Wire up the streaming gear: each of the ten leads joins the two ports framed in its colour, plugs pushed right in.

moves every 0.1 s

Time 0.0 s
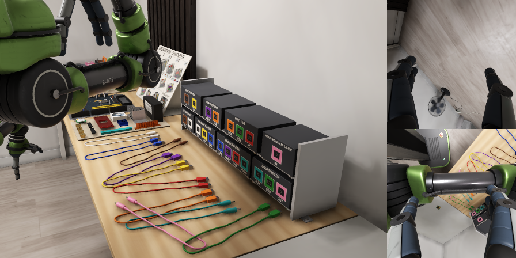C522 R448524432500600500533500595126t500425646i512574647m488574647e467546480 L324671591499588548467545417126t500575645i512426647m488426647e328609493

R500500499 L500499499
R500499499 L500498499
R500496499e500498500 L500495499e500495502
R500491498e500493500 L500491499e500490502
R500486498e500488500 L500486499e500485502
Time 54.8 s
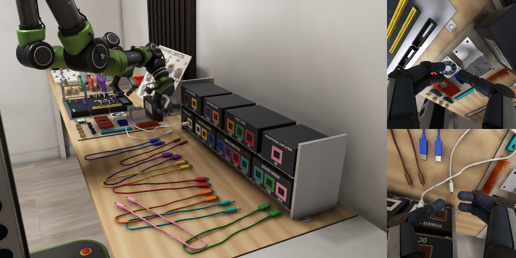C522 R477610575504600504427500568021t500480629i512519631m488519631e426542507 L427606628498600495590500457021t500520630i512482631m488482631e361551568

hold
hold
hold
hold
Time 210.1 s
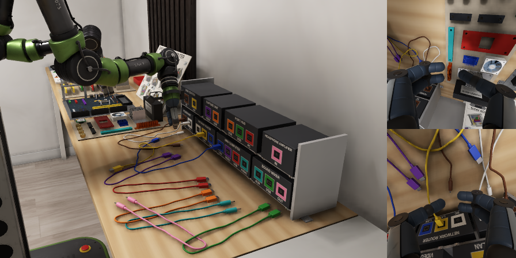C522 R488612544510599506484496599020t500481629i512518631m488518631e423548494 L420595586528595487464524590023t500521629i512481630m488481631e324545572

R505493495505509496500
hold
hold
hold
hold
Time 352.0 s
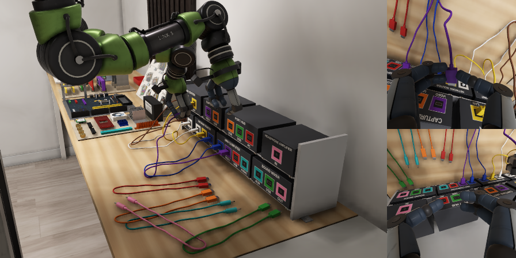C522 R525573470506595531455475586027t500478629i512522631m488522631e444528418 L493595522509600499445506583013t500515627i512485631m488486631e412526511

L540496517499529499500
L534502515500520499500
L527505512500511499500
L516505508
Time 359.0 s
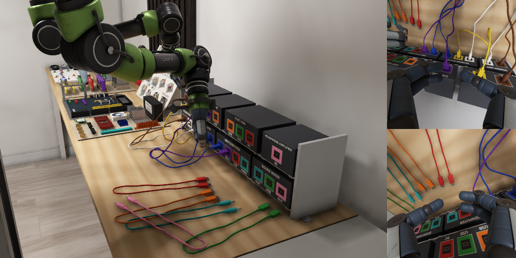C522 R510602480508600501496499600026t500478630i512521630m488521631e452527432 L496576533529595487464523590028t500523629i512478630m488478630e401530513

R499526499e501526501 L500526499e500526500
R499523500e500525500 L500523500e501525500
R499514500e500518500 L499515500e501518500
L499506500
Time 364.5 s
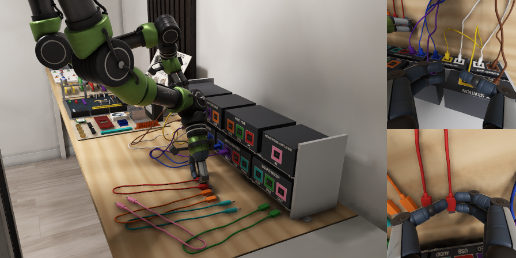C522 R509632480505600502476500597010t500486627i512513629m488512630e455534437 L493584543529595487464524590026t500522629i512478630m488479630e400539515

hold
hold
R500496499
R500488499
R500476499501498500500
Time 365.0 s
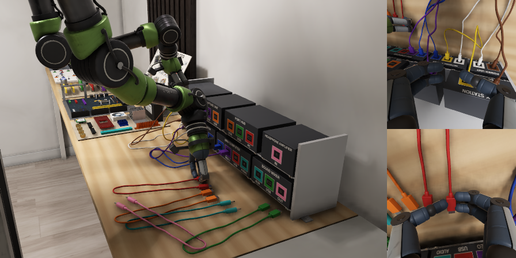C522 R509630480505600502476500597010t500486627i512513630m488512630e455535436 L493584544529595487464524590026t500522629i512478630m488479630e400539515

R500466499502497500500
R501457500504493500500
R506453501506490501500
R520462505508487501500
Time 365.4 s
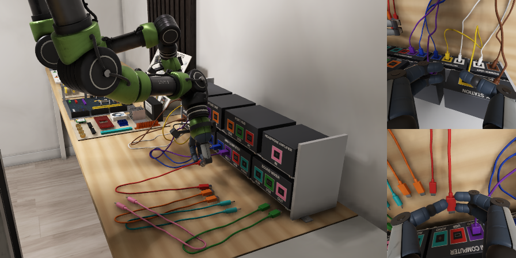C522 R511616481504600507468494595010t500486627i512513630m488512630e450537430 L493584543529595487464524590026t500522629i512478630m488479630e400539515

R533477508508487502500t500510495i500490495
R536498510507488502500
R531514510505491502500
R523519508503494501500 L500500500
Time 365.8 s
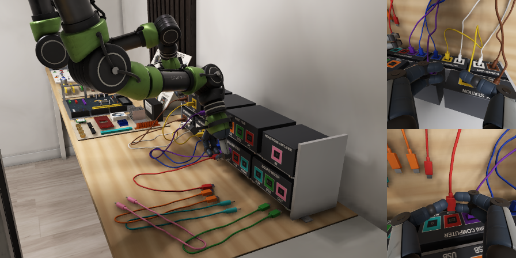C522 R522616484500599515456486589010t500485627i512513630m488512630e454536431 L493584543529595487464524590026t500522629i512478630m488479630e400539515

R518515507
R511508505501499499500
hold
hold
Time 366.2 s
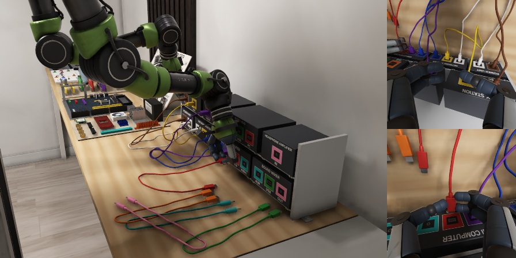C522 R526619486500599516454485588010t500485627i512513630m488512630e459534435 L493584543529595487464524590026t500522629i512478630m488479630e400539515

hold
hold
hold
R502499500
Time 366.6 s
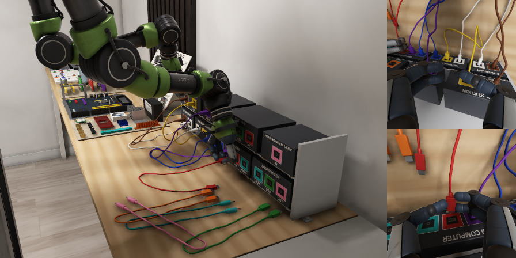C522 R526619486500599516454485588010t500485627i512513630m488512630e459534435 L493584543529595487464524590026t500522629i512478630m488479630e400539515

R505499502500500501500
R508499503
R509499504500501501500
R508499503
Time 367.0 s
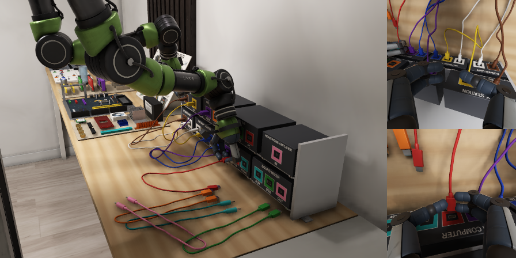C522 R529619487499599516455485588010t500485627i512513630m488512630e462533437 L493584543529595487464524590026t500522629i512478630m488479630e400539515

R507499503
R505499502
R505499502
R505499502
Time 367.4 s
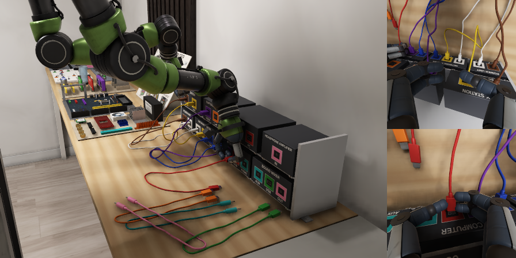C522 R531619488499599516455485588010t500485627i512513630m488512630e464531439 L493584543529595487464524590026t500522629i512478630m488479630e400539515

R505499502
R506499502
R507499503
hold
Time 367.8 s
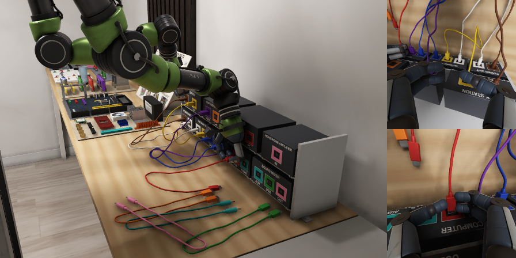C522 R531619488499599516455485588010t500486627i512513630m488512630e465530440 L493584543529595487464524590026t500522629i512478630m488479630e400539515

hold
hold
R506499503t500509496i500490494
R507499503
R508499504
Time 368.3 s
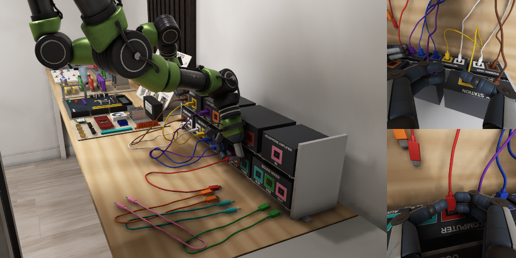C522 R531619488499599516455485588010t500485627i512513630m488512630e465530440 L493584543529595487464524590026t500522629i512478630m488479630e400539515

R509498504t500511494i500491496m500491495
R507499503
R508498504
hold
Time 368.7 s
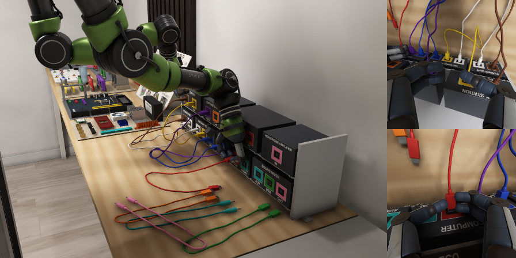C522 R532619489499599516455485588010t500486627i512513630m488513630e466530440 L493584543529595487464524590026t500522629i512478630m488479630e400539515

hold
hold
R509498504t500517489i500486493m500486492
R510497505t500521484i500482490m500482489
R512497506i500482489
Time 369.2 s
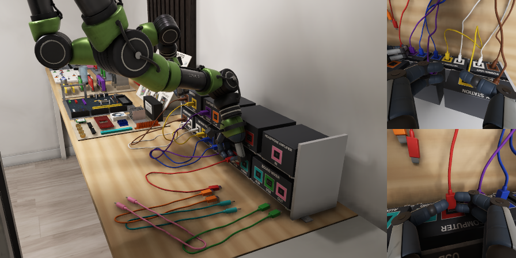C522 R532619489500599516455485588009t500487627i512513630m488513630e466530441 L493584543529595487464524590026t500522629i512478630m488479630e400539515

R513497507m500481488
R515496507
R516496508
R517496508
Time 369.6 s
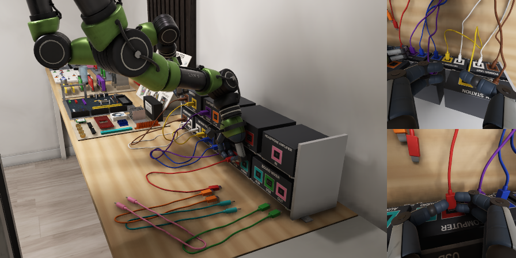C522 R533619489501599516455486588009t500487626i512513629m488513630e466530441 L492584543529595487464524590026t500522629i512478630m488479630e400539515

hold
hold
hold
R506498504
R498499500t500516489i500486493m500485492
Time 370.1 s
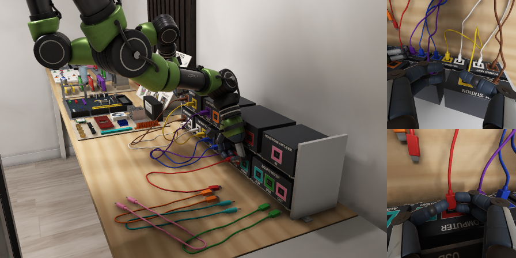C522 R533619489501599517454486588009t500487626i512513629m488513630e466530441 L492584543529595487464524590026t500522629i512478630m488479630e400539515

R496499500t500506497i500495498m500494498
Rt500499500i500501500m500501500
R497499500t500498500i500502500m500502500
R498499500499500502500t500498500i500503500m500503500
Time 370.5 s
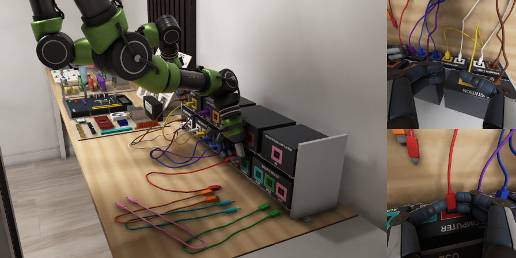C522 R532619489500599517455485588013t500484627i512515630m488514631e465531439 L494584544529595487464524590026t500522629i512478630m488479630e401539515

Rt500498500m500503500
Rt500498499i500502499
Rt500499499
R499500499498500500500t500501500m500502500
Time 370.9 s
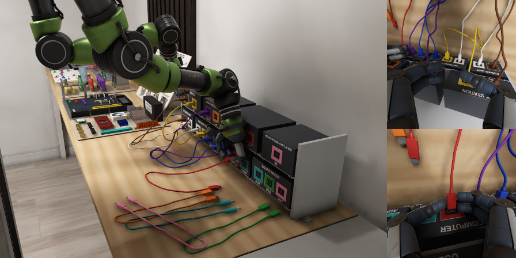C522 R532619489499599516455485588018t500482626i512517629m488517631e465531440 L493584544529595487464524590026t500522629i512478630m488479630e400539515

R497502499494501499500t500499502i500502501m500502500
R495503498491503498500m500502500
R494503498491503498500m500502500
hold
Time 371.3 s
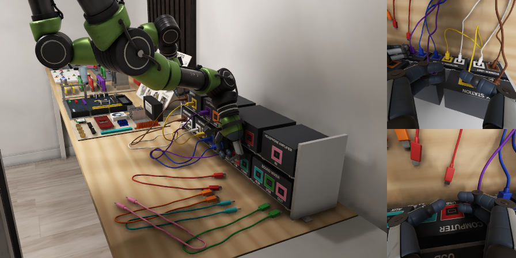C522 R532619488502599510457492590019t500482628i512518630m488517629e466529442 L493584543529595487464524590026t500522629i512478630m488479630e400539515

Rm500503501
Rm500504502
Rm500504503
Rm500504504
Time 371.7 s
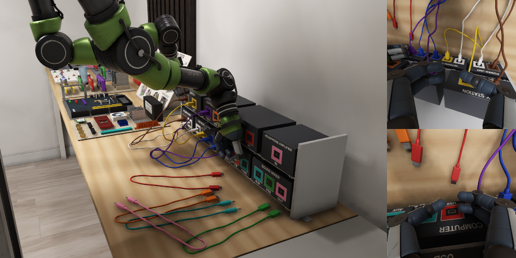C522 R531619488502600508458493591020t500481628i512519630m488518628e466529443 L493584543529595487464524590026t500522629i512478630m488479630e400539515

Rm500504504
Rm500504504
Rt500503501i500496500m500498502
Rm500497501
Rt500504501i500496500m500497501
R497505498t500504500i500496500m500496501
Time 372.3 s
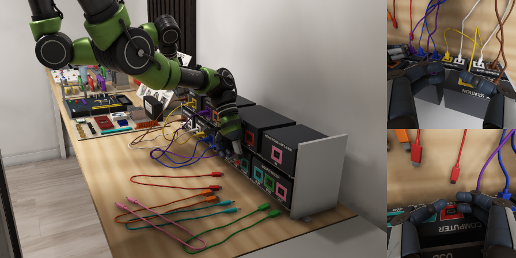C522 R531618489502600508458493590015t500484629i512516630m488516630e466529443 L493584543529595487464524590026t500522629i512478630m488479630e400539515

Rt500505500i500496500
Rt500505500i500496500
Rt500505500i500496500m500496501
Rt500505501i500496501
